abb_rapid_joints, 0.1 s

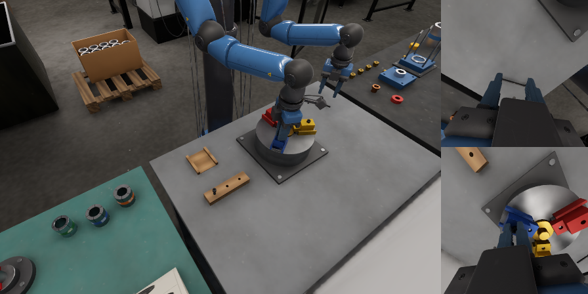R joints -37 31 67 0 -98 128, 511 105 140, 0 0 -100, -100 2 0, 11. L joints 36 -13 119 0 -106 -72, 299 375 118, 0 0 -100, -59 -81 0, 46. Torso joints 845. Base. Camera 1010 -176 715, -64 10 -76, 17 99 -1
T_ROB_R: MoveAbsJ [-36.7,30.7,67.4,0.0,-97.9,127.6], vmax, fine, tool0;
T_ROB_R: g_MoveTo 11.5;
T_ROB_L: MoveAbsJ [36.1,-12.9,119.4,0.0,-106.3,-72.2], vmax, fine, tool0;
T_ROB_L: g_MoveTo 45.7;
Set_torso [845.0];
Set_base [0.0,0.0,0.0];

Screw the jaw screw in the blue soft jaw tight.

T_ROB_R: MoveAbsJ [-36.7,30.7,67.4,-0.1,-98.1,154.6], vmax, fine, tool0;
T_ROB_R: g_MoveTo 0.0;
